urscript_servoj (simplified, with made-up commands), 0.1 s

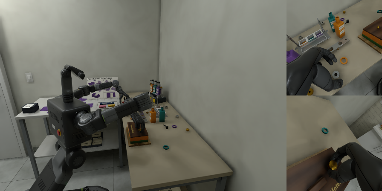R joints 119 36 -121 113 94 -104 166, 408 -251 89, 1 -1 -100, -10 -99 1, 19, tips 15 30 124, 23 65 126, 6 63 125, -10 43 56, -22 42 51. L joints 94 34 -83 63 114 -71 -14, 588 143 143, -29 -18 -94, -68 73 7, 50, tips 15 -14 125, 24 -79 125, 6 -79 125, -10 -40 66, -21 -39 60. Torso joints 267. Base. Camera -337 -991 719, 69 65 -32, 69 -73 0
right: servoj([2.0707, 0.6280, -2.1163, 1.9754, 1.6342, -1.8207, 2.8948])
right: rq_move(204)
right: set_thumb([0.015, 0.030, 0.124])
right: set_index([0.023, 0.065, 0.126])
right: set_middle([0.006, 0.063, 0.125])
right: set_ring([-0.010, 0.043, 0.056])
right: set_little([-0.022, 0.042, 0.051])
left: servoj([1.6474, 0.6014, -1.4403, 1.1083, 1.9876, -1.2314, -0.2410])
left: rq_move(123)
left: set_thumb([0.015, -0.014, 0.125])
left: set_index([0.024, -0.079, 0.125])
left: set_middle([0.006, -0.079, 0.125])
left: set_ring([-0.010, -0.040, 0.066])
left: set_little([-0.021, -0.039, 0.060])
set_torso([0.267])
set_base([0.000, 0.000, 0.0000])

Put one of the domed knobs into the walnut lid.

right: servoj([2.1097, 0.6844, -2.1383, 2.1065, 1.4514, -1.7459, 2.6317])
right: rq_move(202)
right: set_thumb([0.014, 0.029, 0.124])
right: set_index([0.023, 0.066, 0.126])
right: set_middle([0.006, 0.064, 0.125])
left: servoj([1.6446, 0.6008, -1.4410, 1.1074, 1.9874, -1.2298, -0.2425])
left: rq_move(124)
left: set_ring([-0.010, -0.040, 0.065])
set_torso([0.268])
set_base([0.000, 0.000, 0.0002])
